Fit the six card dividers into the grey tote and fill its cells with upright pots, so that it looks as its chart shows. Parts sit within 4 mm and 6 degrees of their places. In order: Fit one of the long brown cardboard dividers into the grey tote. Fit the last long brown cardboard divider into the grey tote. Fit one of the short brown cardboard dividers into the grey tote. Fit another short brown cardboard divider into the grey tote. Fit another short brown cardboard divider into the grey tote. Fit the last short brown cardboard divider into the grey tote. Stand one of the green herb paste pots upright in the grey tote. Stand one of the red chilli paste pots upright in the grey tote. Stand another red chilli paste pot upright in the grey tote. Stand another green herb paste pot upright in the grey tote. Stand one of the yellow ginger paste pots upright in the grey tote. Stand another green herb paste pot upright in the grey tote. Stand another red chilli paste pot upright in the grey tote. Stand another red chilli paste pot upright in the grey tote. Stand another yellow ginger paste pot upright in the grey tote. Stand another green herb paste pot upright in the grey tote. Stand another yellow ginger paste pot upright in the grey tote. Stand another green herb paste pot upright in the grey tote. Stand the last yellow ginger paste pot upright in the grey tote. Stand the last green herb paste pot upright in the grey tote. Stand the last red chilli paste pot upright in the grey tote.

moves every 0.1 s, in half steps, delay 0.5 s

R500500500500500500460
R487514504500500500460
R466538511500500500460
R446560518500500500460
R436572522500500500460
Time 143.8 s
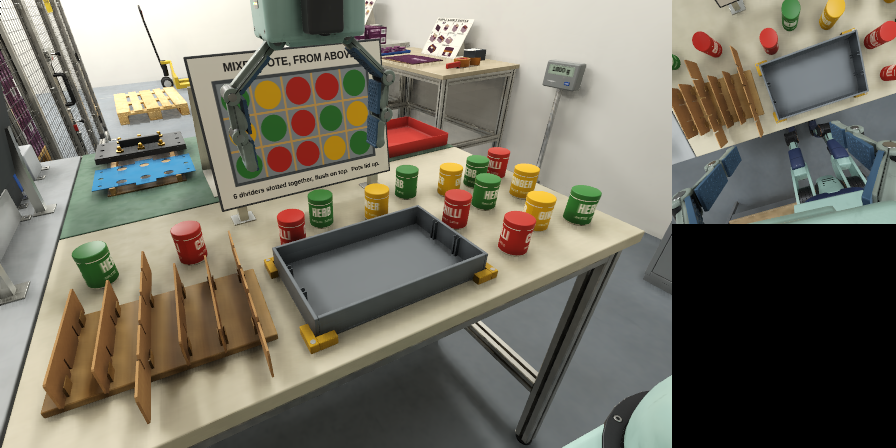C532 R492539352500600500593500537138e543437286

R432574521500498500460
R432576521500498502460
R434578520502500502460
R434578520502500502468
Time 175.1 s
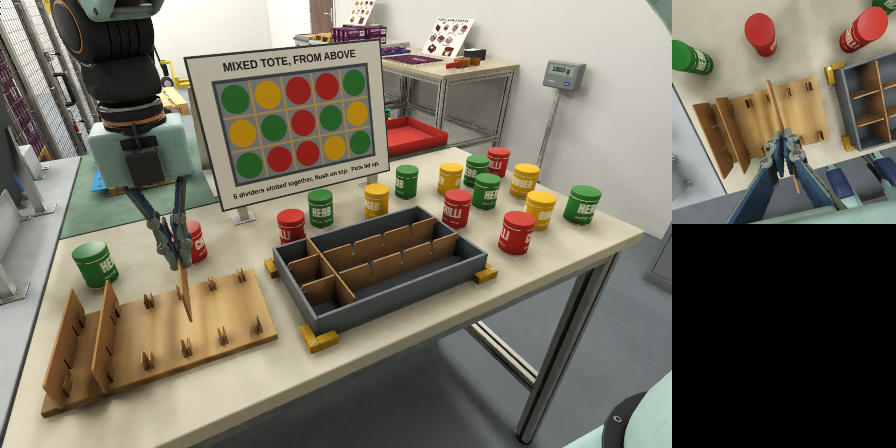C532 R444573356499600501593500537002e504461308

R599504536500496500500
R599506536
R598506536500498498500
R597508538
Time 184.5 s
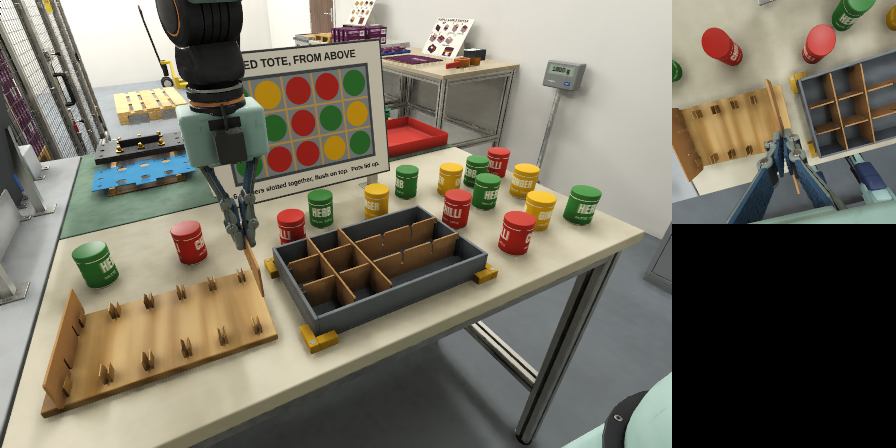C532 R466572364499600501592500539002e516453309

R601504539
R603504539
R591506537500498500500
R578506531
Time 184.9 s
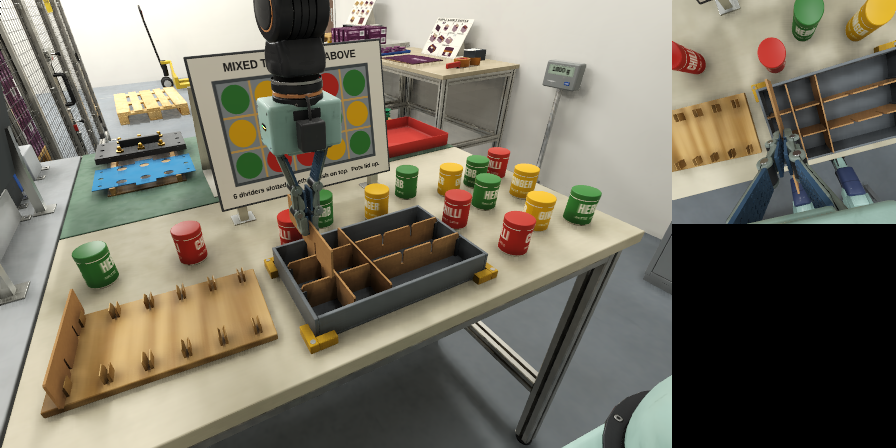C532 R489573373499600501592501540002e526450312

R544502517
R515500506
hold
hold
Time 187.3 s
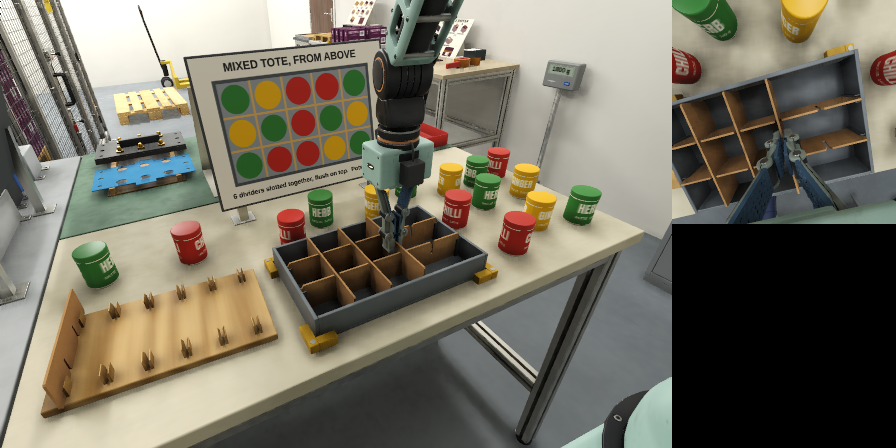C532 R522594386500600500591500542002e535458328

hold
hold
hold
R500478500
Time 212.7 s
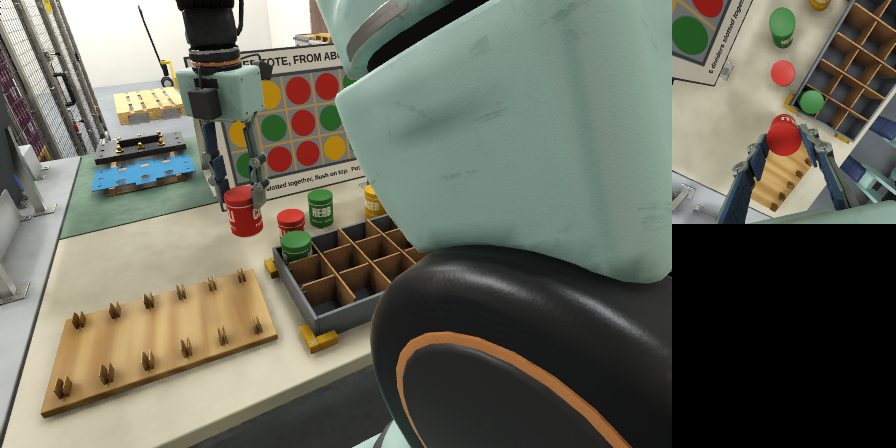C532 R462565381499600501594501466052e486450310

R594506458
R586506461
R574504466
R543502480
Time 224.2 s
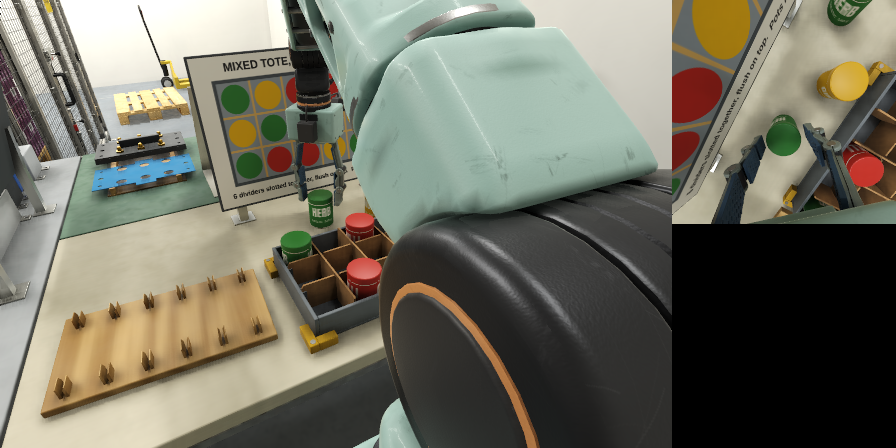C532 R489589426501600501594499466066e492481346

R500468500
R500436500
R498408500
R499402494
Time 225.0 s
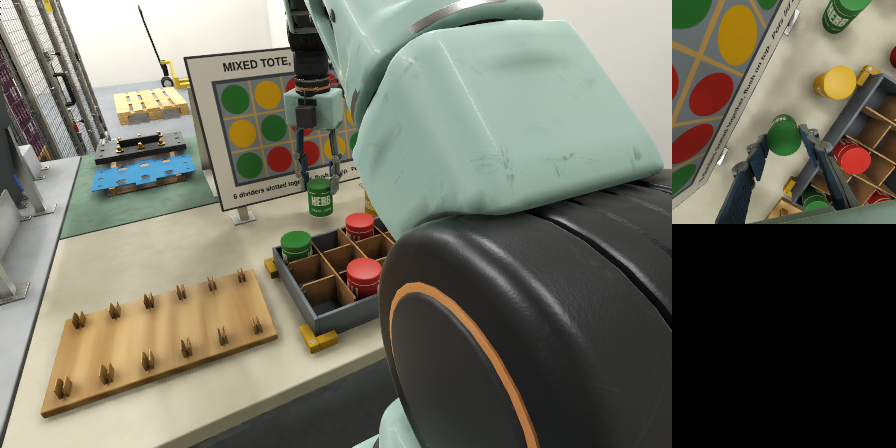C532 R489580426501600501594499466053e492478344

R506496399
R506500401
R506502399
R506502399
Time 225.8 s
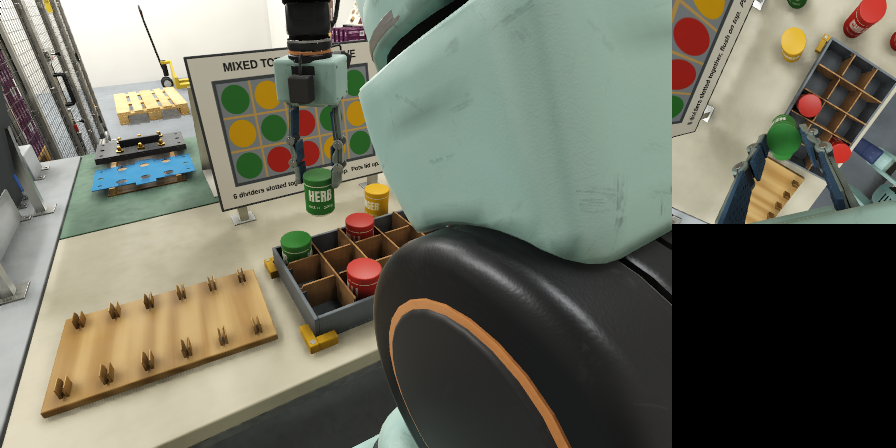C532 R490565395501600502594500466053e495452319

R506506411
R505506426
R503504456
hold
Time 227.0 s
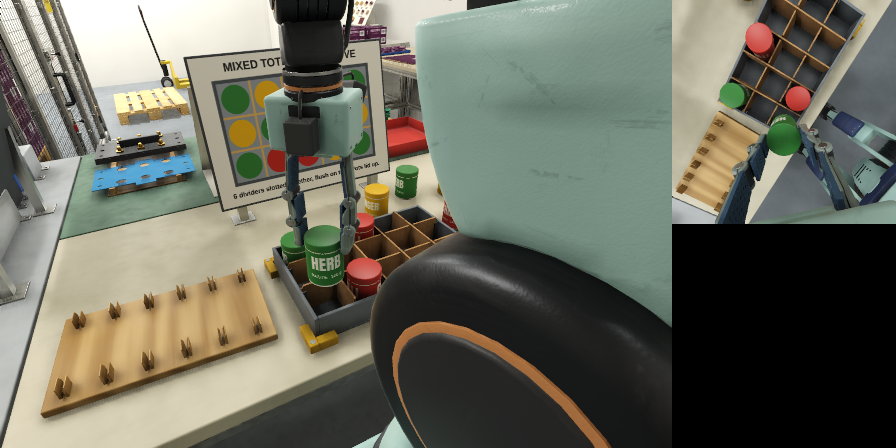C532 R493568355500600501594500466053e507438291

R500524500
R500522498
R500522500
R500522500500500500515e484510517
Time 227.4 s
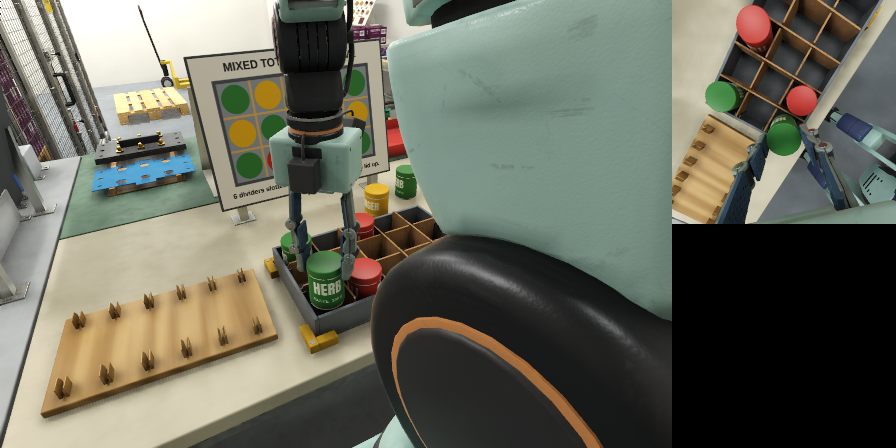C532 R493580355501600500594499466053e502441299

R500514500
R500504500
hold
hold
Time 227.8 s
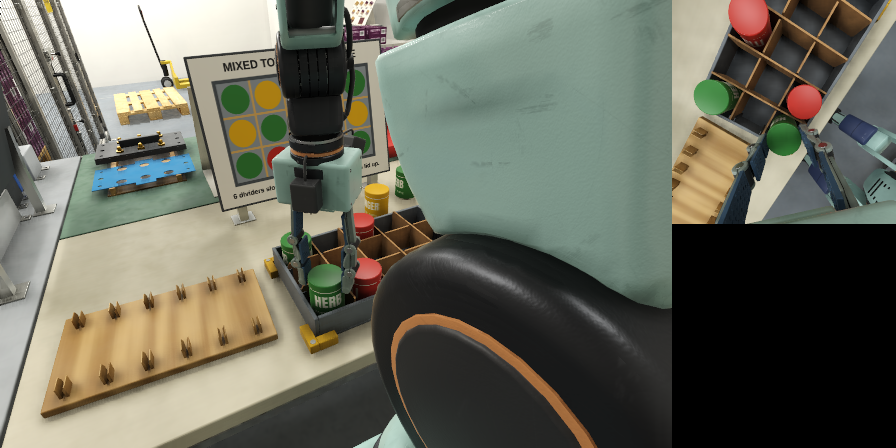C532 R493586355501600500594499466053e499443304

hold
R500474500
R501448506
R513446537
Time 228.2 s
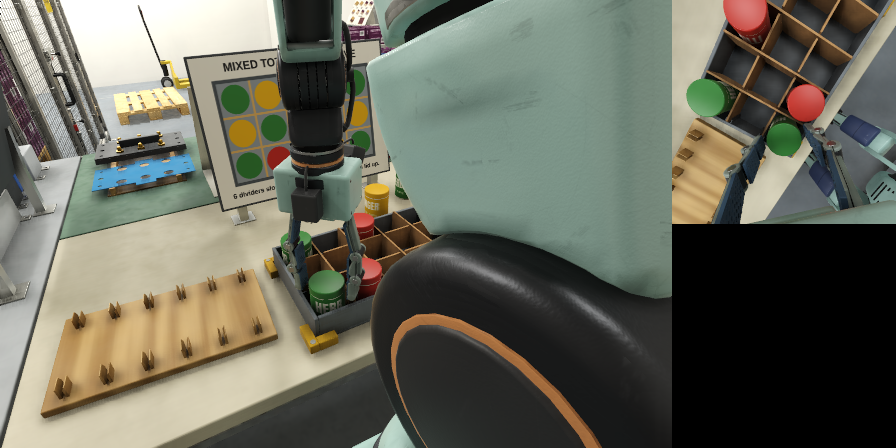C532 R493588355501600500594499466068e497445306

R525460575
R533480597
R536490603
R538498604
R538502604502502500500
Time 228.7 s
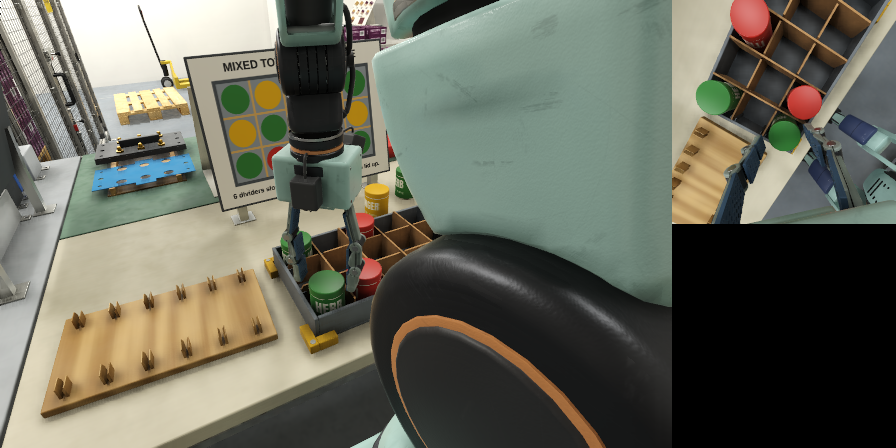C532 R493583355501600500594499466068e499443302

R535504605
R535504605
R536506603
R538508604502500500500
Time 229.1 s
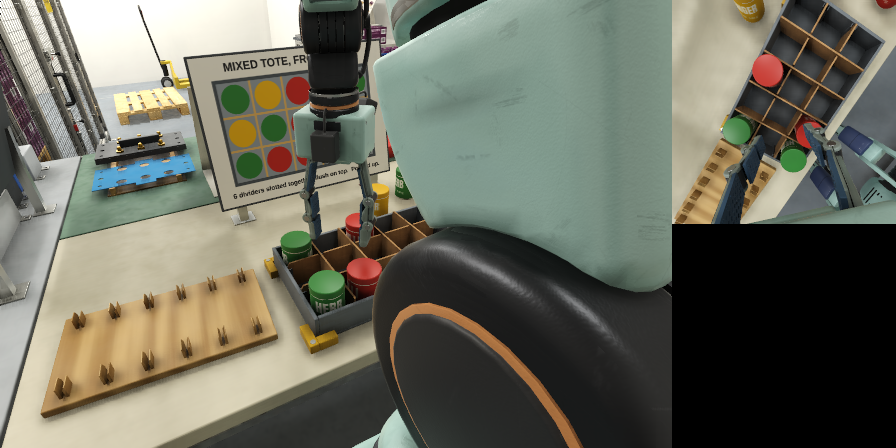C532 R499577374501600500594499466068e499446310

R537508606
R536508603
R534506595
R529506579
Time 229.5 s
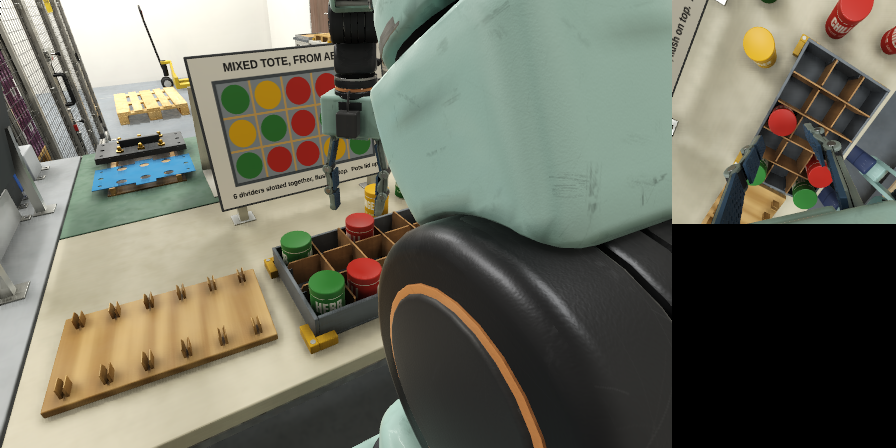C532 R507577397501600499594499465068e500456326

R517504546
hold
hold
hold
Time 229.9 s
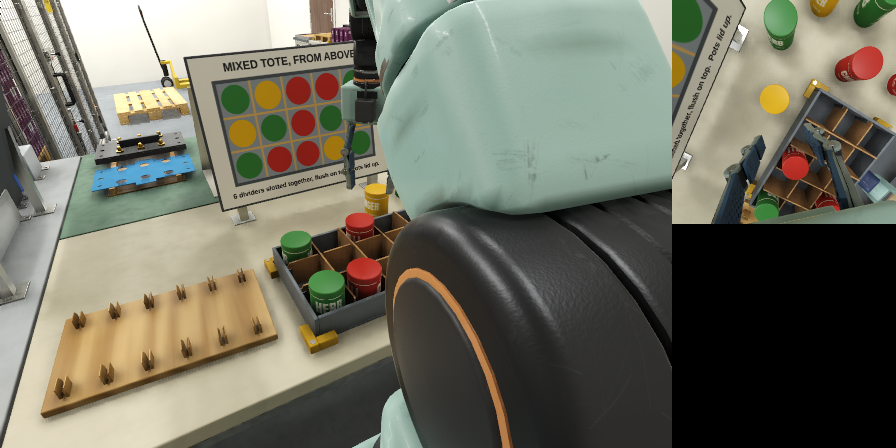C532 R516579419501600499594499465068e504470341

R499526504
R499550504502500500500
R499552504
R500532500
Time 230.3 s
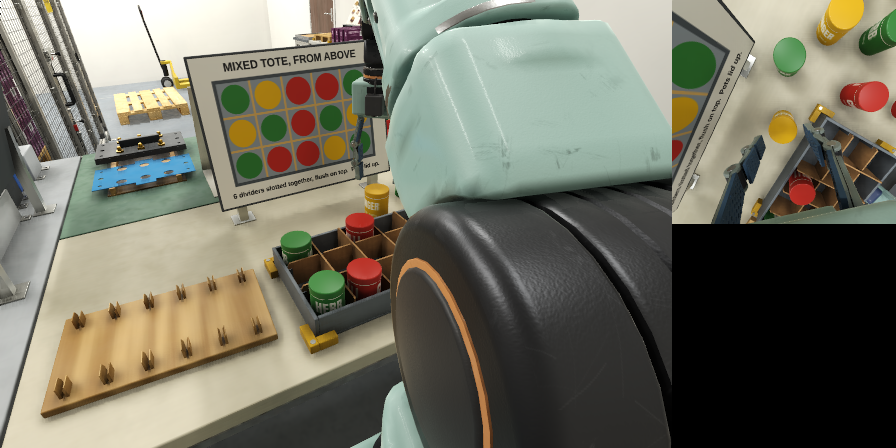C532 R520580430501600499594499465068e507479348

R500514500
hold
hold
R500500500500500500477
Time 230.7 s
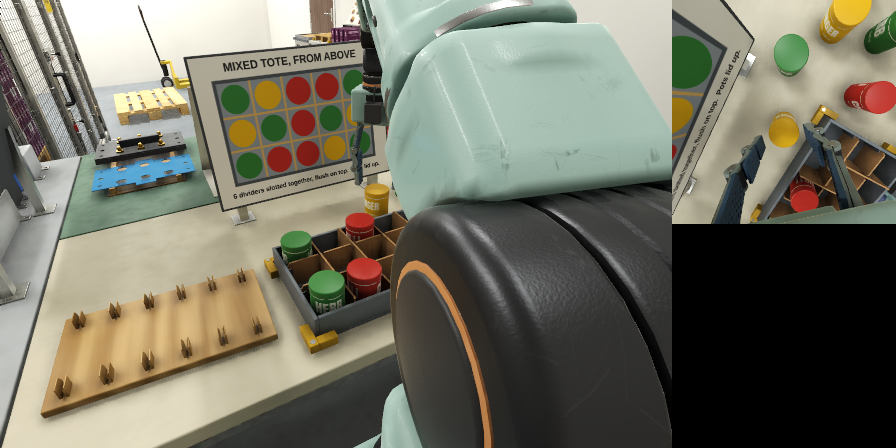C532 R519585430501600500594500465068e507481350

hold
hold
hold
hold
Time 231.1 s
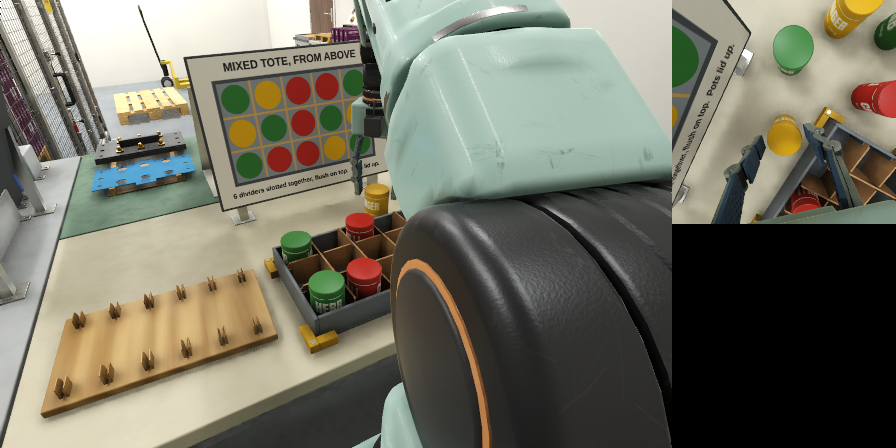C532 R519589430501600501594500465068e507483351

hold
R500494500500500500492
R500468500
R500436500
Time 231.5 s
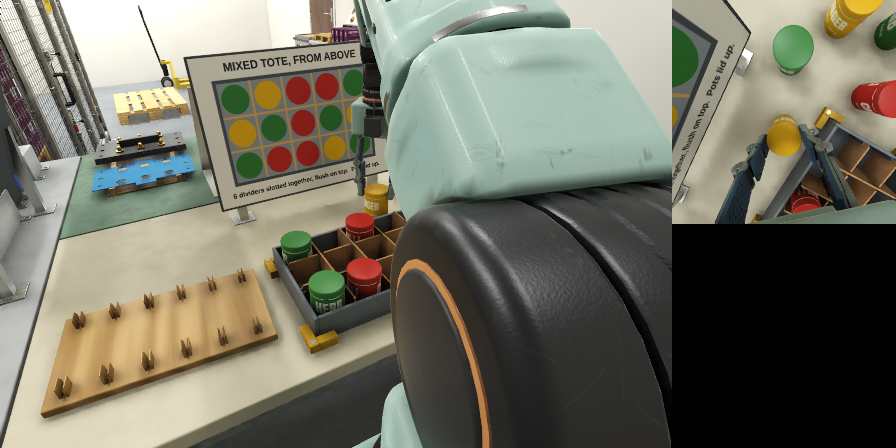C532 R519589430501600501594500465052e507483351

R500408500
R497402493
R484420470
R467446442
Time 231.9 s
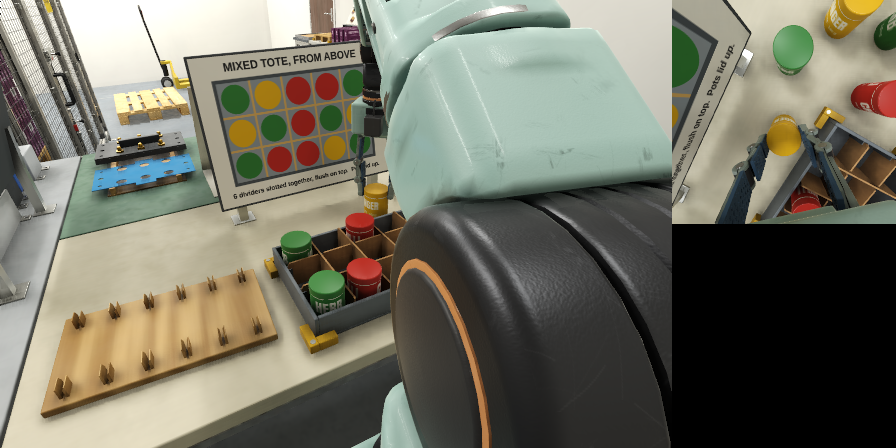C532 R519589430501600501594500465052e507483350

R457470424
R454486415
R453496411
R453500413498500500500
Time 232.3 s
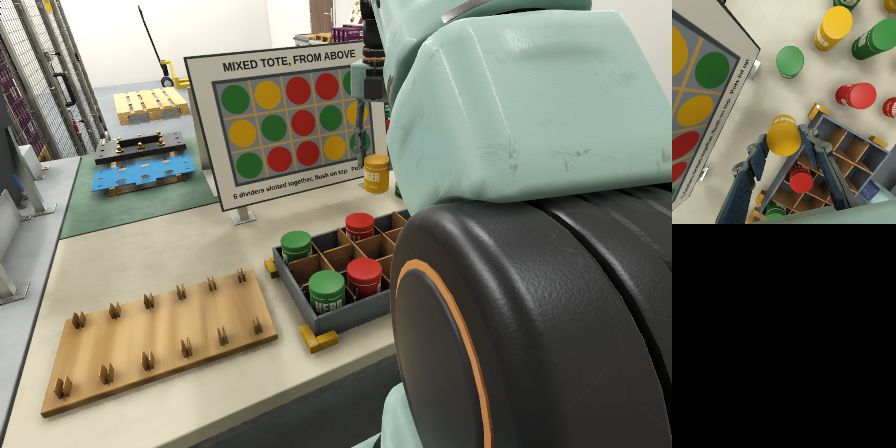C532 R519570429501600501594500465052e507475346

R452502415
R453504413
R451504412498500500500
R453506413
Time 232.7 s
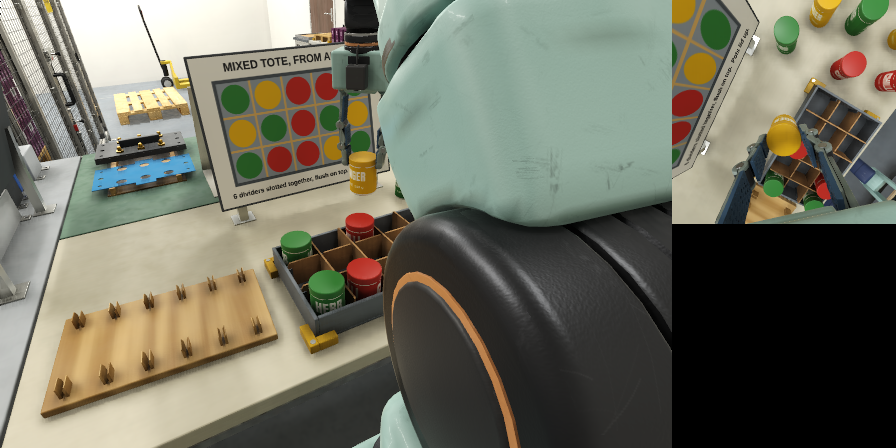C532 R510564413500600502594500465052e503461333

R454508415
R454508415
R458506424
R466506436
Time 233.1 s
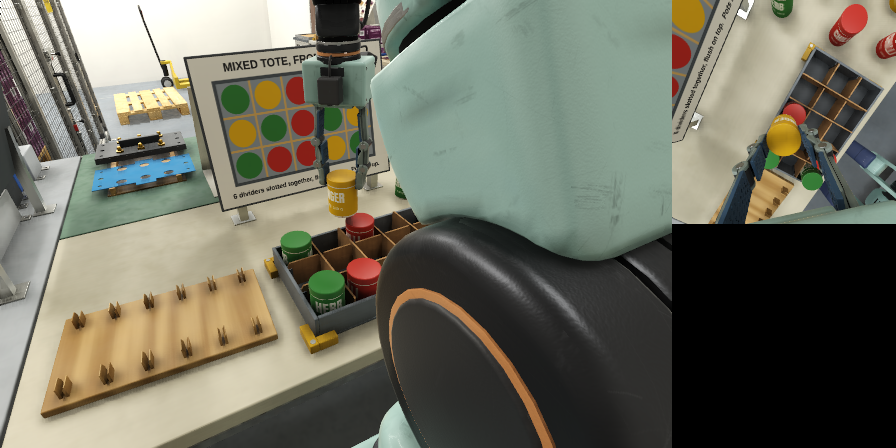C532 R499565394501600502594500465052e499451319

R481504463
R494500489
hold
R500500500
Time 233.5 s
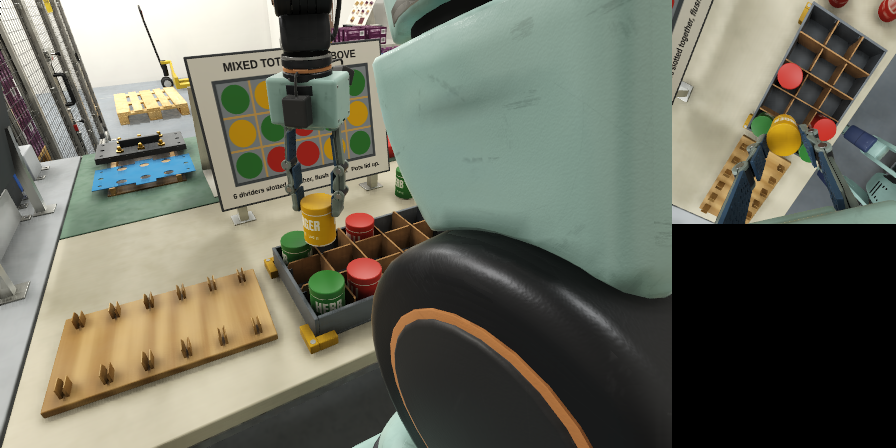C532 R489567376501600502594500465052e499444306

R500504500
R502524500
R504546501498500500500e478516528
R502556500
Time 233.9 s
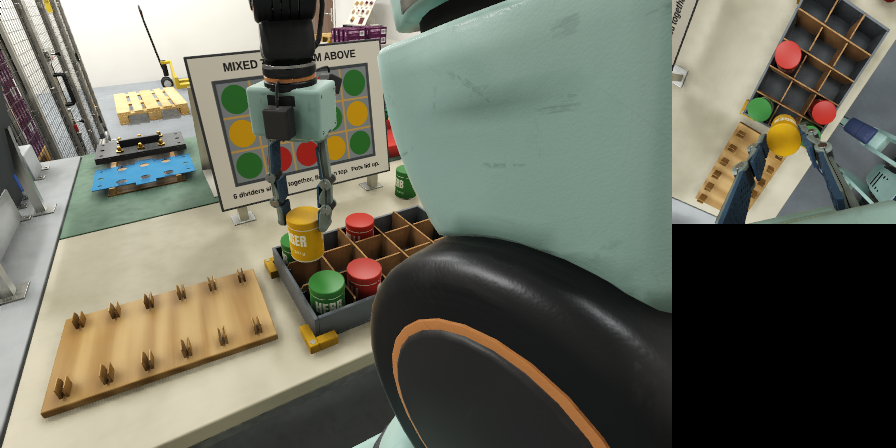C532 R485568369501600501594500465052e499442301

R500552500
R500540500
R502528500
R500522500
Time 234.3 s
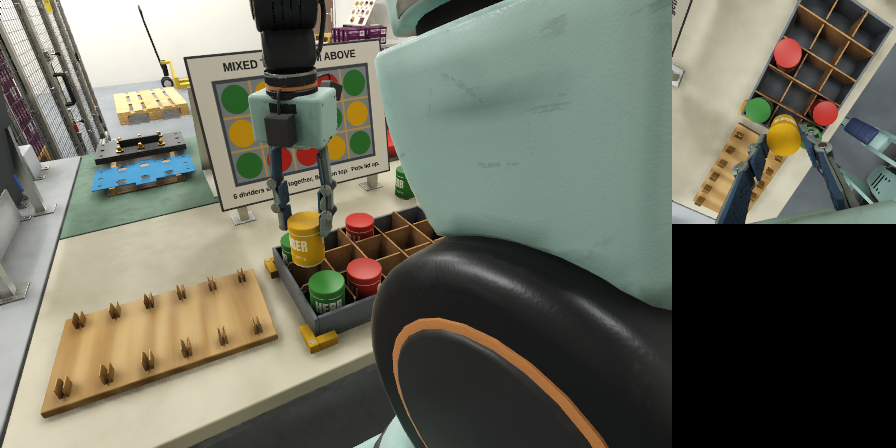C532 R486572369501600501594500465052e498443303

R500522500
R500524500
R500524498500500500516
hold
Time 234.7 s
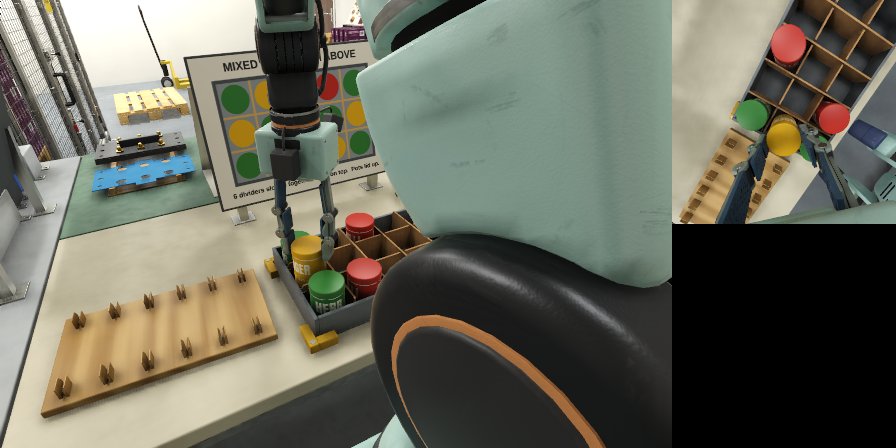C532 R486582369501600500594499465052e494447309

R500502500
hold
hold
hold
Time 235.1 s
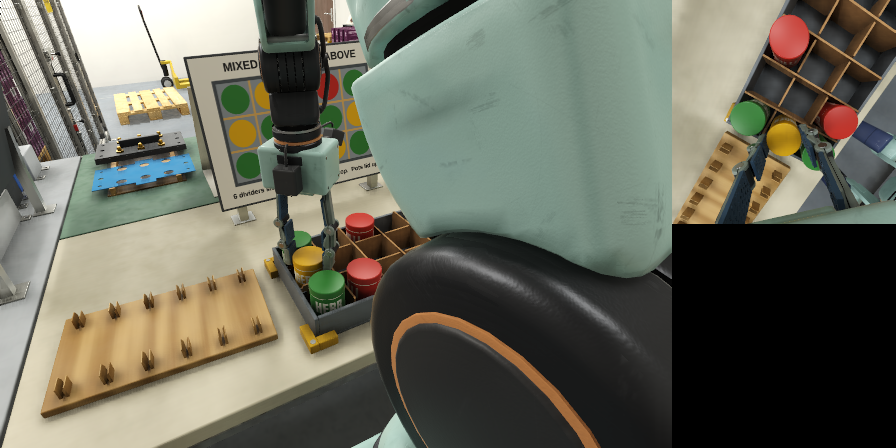C532 R486587369501600500594499465052e492449313

R500474500
R497448505
R483446533
R468458567
R457478589
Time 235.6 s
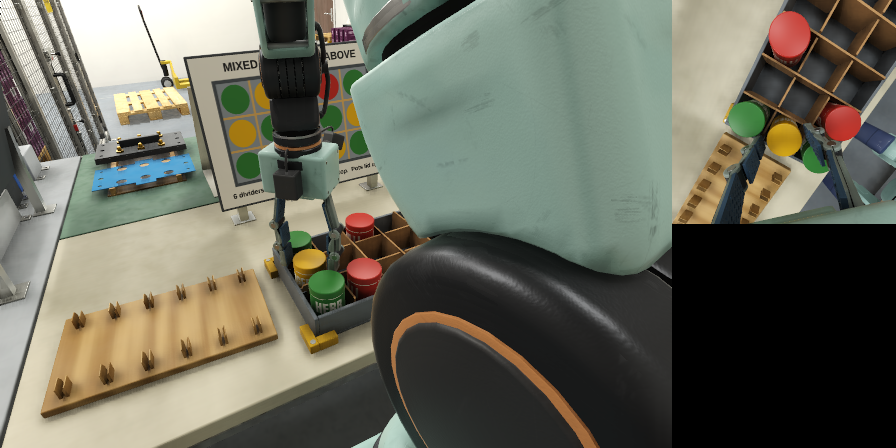C532 R486588369501600500594499465068e492450314

R454494595
R451504598500500502500
R452508596
R452510596
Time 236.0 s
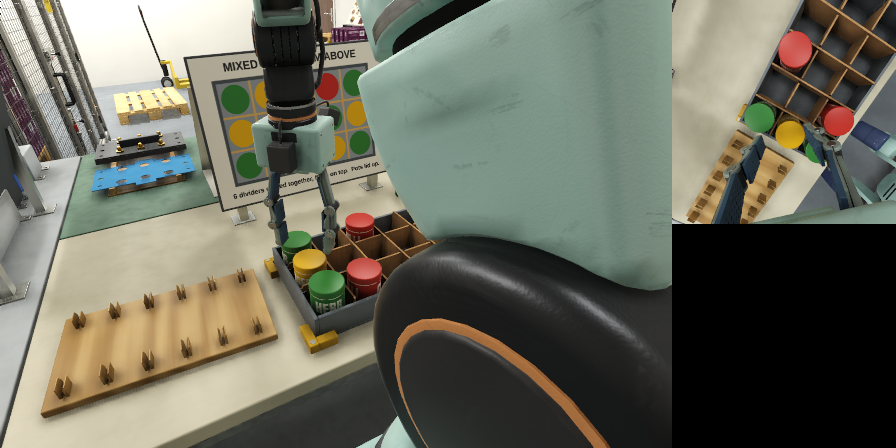C532 R483579374501600501594500465068e493448310

R452510594
R458512587
R464510574
R479506543
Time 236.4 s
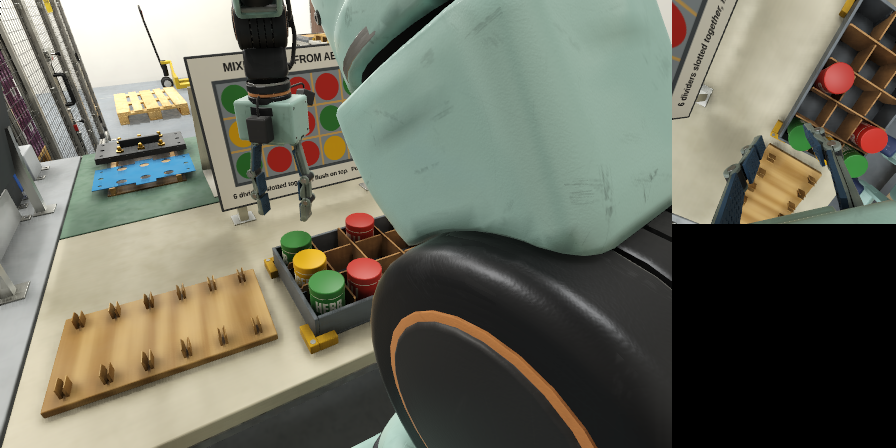C532 R473577395501600499594499465068e487457321

R493502513
hold
hold
hold
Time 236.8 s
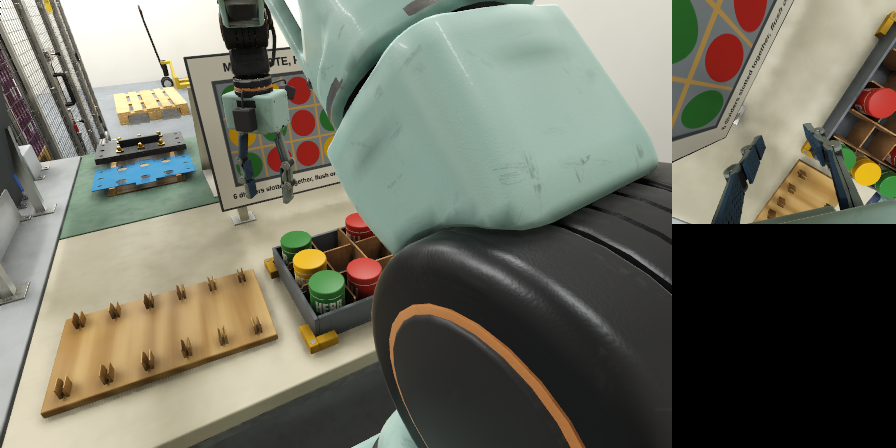C532 R464580414501600499594499465068e482472335

B500498500
B500495500
B500491500
B500487500
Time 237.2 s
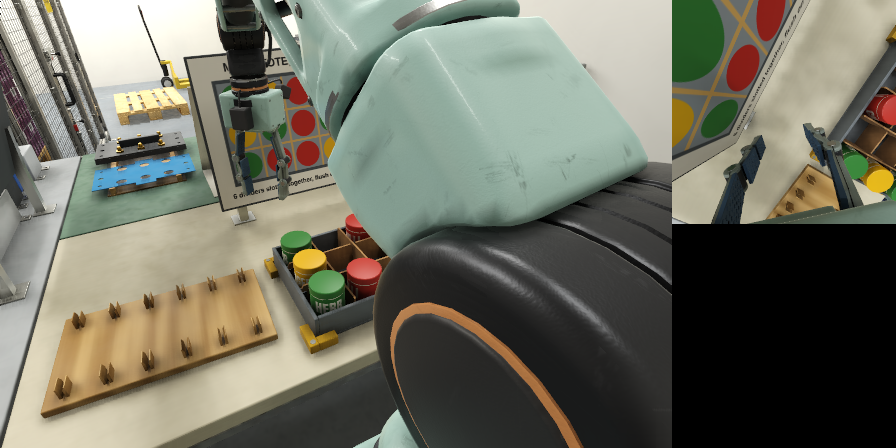C532 R462580418501600500594499465068e481477339

B500483500
B500480500
B500477500
B500474501
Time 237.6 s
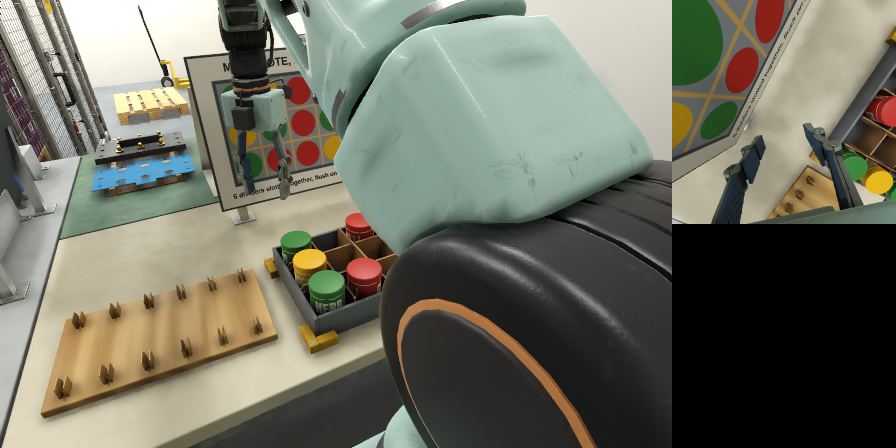C532 R463580418500600500594500465068e482477339

B501472501
B501469500
B500467500
B500465500
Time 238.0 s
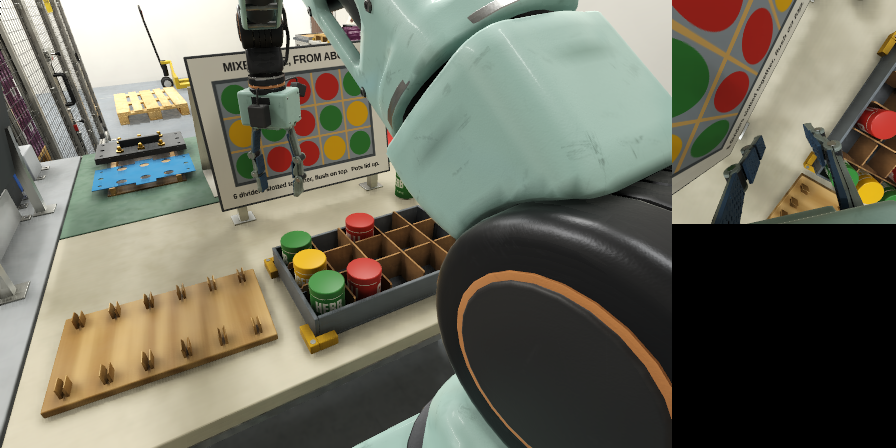C532 R470580421500600500594500465068e488477342

B500464500
B500463500
B500461501
B501461501
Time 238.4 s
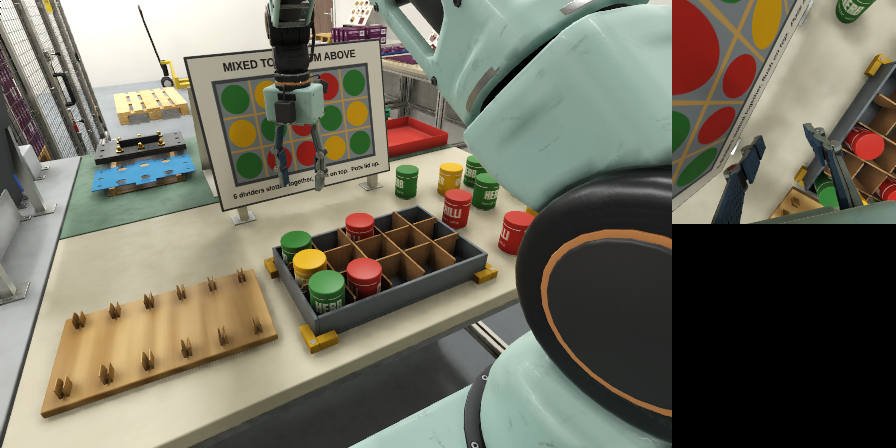C532 R481580427501600500594500465068e499477347

B501461501
B500461500
B500462500
B500463500
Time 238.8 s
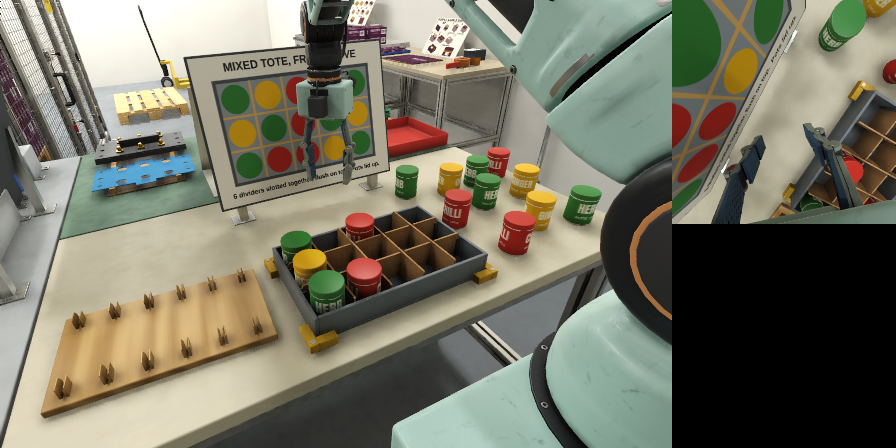C532 R496580433500600500594500465068e513477353

B501465501
B501467500
B500469500
B500471500
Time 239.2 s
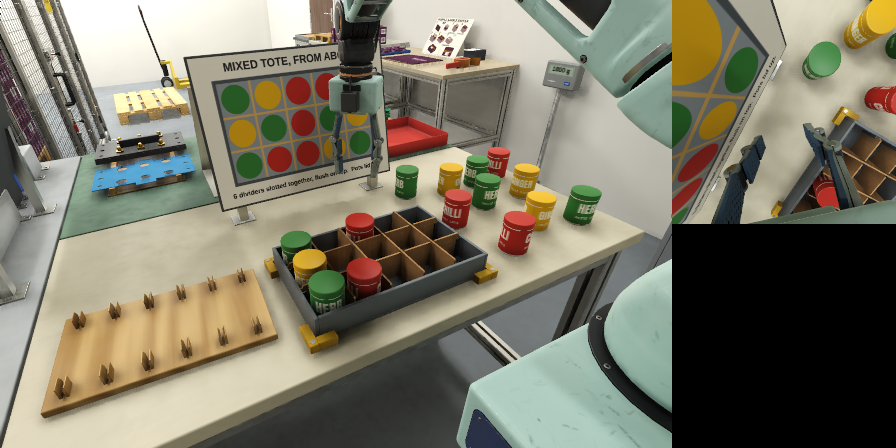C532 R511580441500600500594500466068e528477360

B500474501
B500477500
B500480500
B500483500
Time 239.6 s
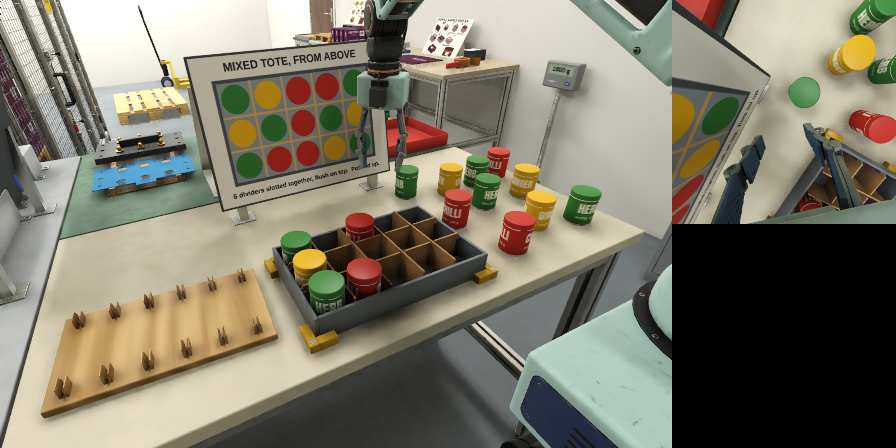C532 R524580447500600500594500466068e542477367

B500487500
B500490500
B500494500
hold
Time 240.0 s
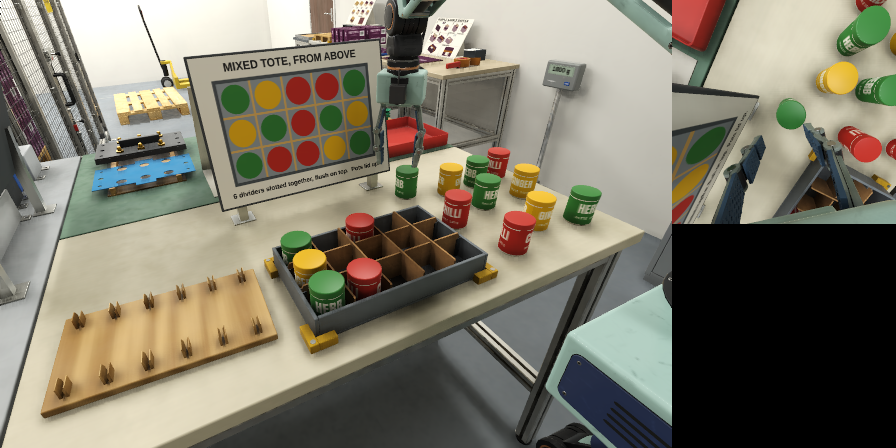C532 R534580452500600500594500466068e553477372

hold
hold
hold
hold
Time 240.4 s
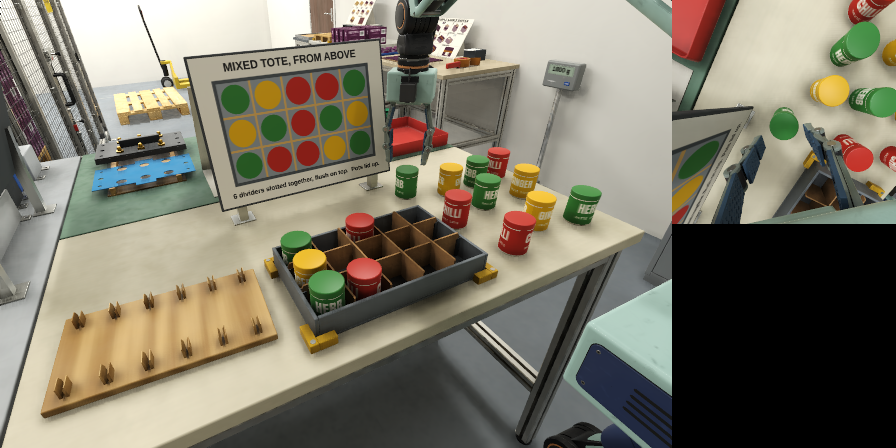C532 R539580454500600500594500466068e558477375

R503526505
R506548511
R506550509
R503532503
R500514498
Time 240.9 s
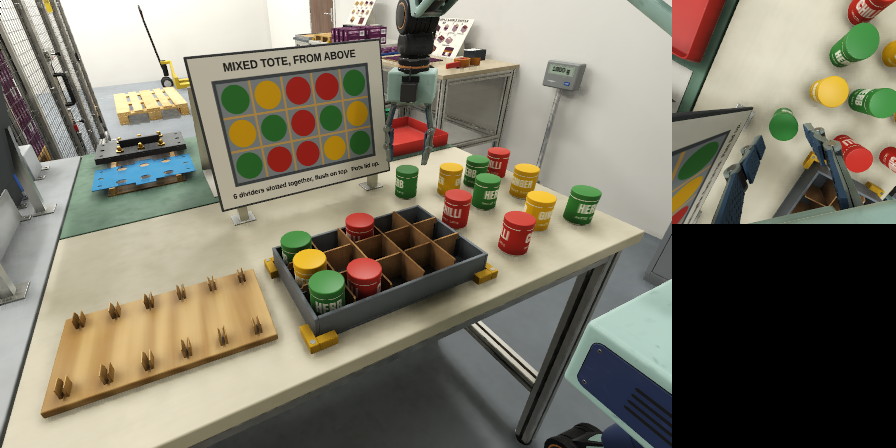C532 R539580454500600500594500466068e559477375

hold
hold
R500500500502500498477
R500500500
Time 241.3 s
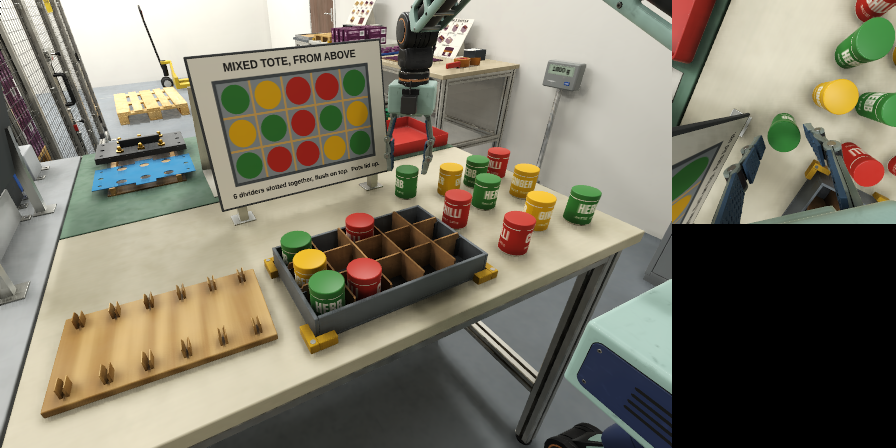C532 R540588456501600500594499466068e559481378

R500500500500500500500
hold
R500500500
hold
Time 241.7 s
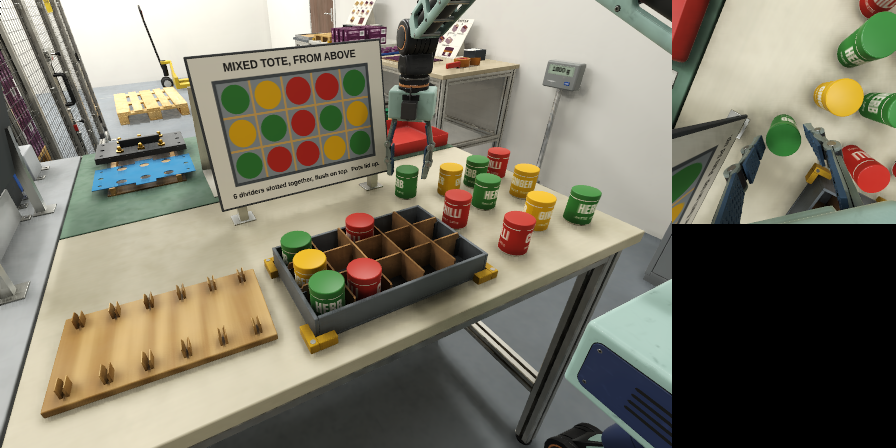C532 R540590455500600500594500466068e559482378

R500494500500500500492
R500468500
R500436500
R500410500
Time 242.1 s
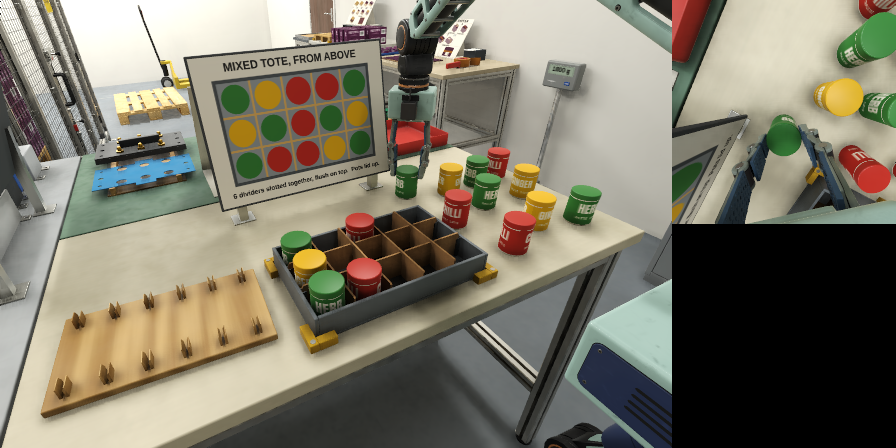C532 R540590455501600501594499466052e558481378

R497400493
R481420465
R465450433
R455476413
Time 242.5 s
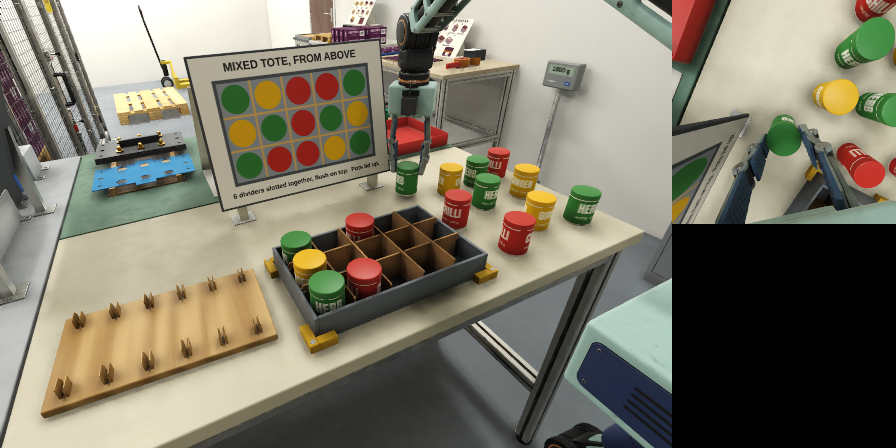C532 R540585455501600501594499466052e559480377

R453486404
R453496404
R451500404
R451500404
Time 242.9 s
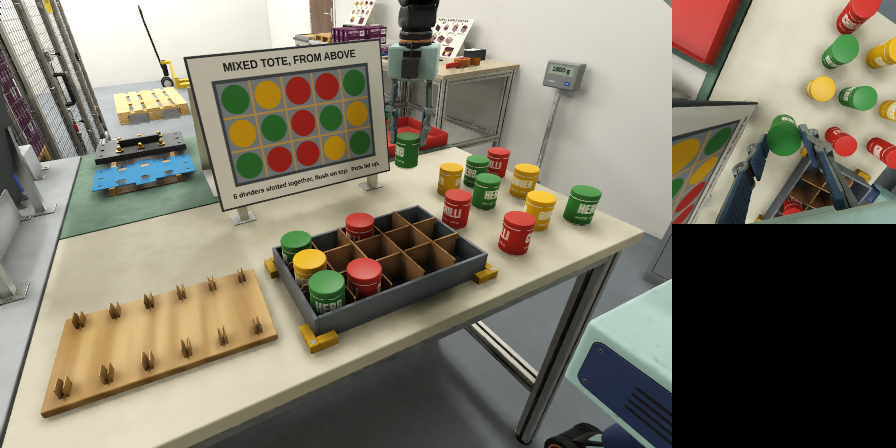C532 R538567451500600501594500466052e560471371

R451500402
R453502404
R453506404498500500500
R455506405
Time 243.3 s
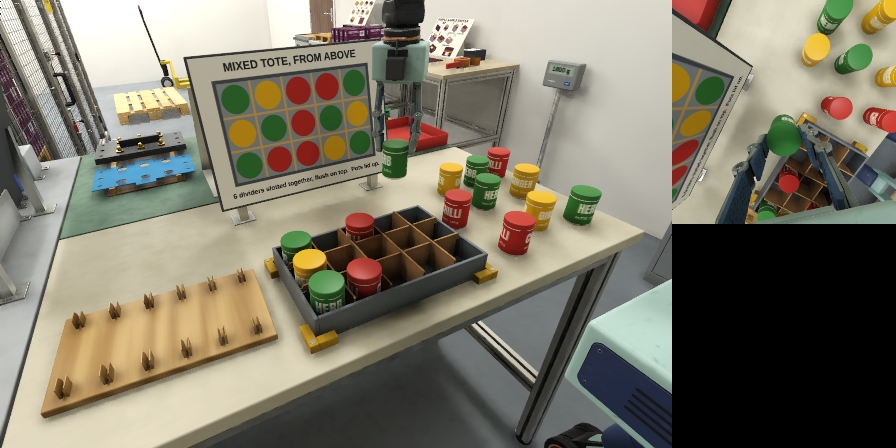C532 R527565430500600501594500466052e557459356

R453506404
R452506406
R452506406
R459506416
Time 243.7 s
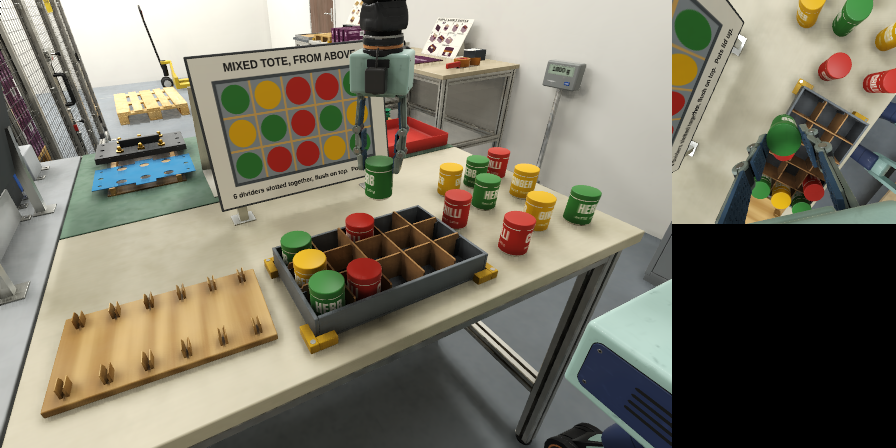C532 R516566409500600501594500465052e556453344

R464506427
R479504457
hold
hold
